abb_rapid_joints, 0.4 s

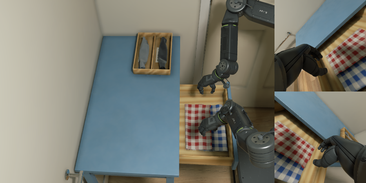R joints 97 33 -126 120 -137 65 -71, 458 -104 836, -10 1 -99, 99 -7 -10, 34, tips 12 16 105, 18 63 105, 3 63 106, -11 64 102, -23 65 92. L joints 95 38 -124 121 41 -64 102, 458 118 836, -10 0 -99, -99 0 10, 35, tips 12 -16 104, 18 -63 105, 3 -63 105, -11 -63 102, -23 -65 92. Torso joints 700. Base. Camera 628 892 2154, 11 -60 -79, -99 -9 -8
T_ROB_R: MoveAbsJ [97.2,33.0,-126.3,119.9,-136.8,64.8,-71.1], vmax, fine, tool0;
T_ROB_R: g_MoveTo 34.1;
T_ROB_R: Set_thumb [12.1,16.1,104.7];
T_ROB_R: Set_index [18.0,62.8,105.2];
T_ROB_R: Set_middle [3.1,62.8,105.5];
T_ROB_R: Set_ring [-10.9,64.0,102.0];
T_ROB_R: Set_little [-23.3,64.8,92.1];
T_ROB_L: MoveAbsJ [94.8,38.1,-123.6,120.8,41.4,-63.8,101.7], vmax, fine, tool0;
T_ROB_L: g_MoveTo 34.5;
T_ROB_L: Set_thumb [12.1,-15.9,104.3];
T_ROB_L: Set_index [17.8,-63.1,105.0];
T_ROB_L: Set_middle [3.2,-63.0,105.3];
T_ROB_L: Set_ring [-10.8,-63.3,102.3];
T_ROB_L: Set_little [-23.5,-64.9,92.0];
Set_torso [700.1];
Set_base [0.0,0.0,0.0];

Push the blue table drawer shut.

T_ROB_R: MoveAbsJ [97.2,32.9,-126.5,119.8,-136.9,64.7,-70.8], vmax, fine, tool0;
T_ROB_R: g_MoveTo 36.5;
T_ROB_R: Set_thumb [12.1,14.1,104.7];
T_ROB_R: Set_index [18.0,64.8,105.3];
T_ROB_R: Set_middle [3.1,64.8,105.5];
T_ROB_R: Set_ring [-10.9,64.1,102.0];
T_ROB_R: Set_little [-23.3,66.8,92.1];
T_ROB_L: MoveAbsJ [94.9,37.7,-123.9,120.8,41.4,-63.9,101.4], vmax, fine, tool0;
T_ROB_L: g_MoveTo 35.8;
T_ROB_L: Set_thumb [12.1,-14.9,104.3];
T_ROB_L: Set_index [17.8,-64.1,105.0];
T_ROB_L: Set_middle [3.2,-64.0,105.3];
T_ROB_L: Set_ring [-10.8,-64.3,102.3];
T_ROB_L: Set_little [-23.4,-65.1,92.0];
Set_torso [702.2];
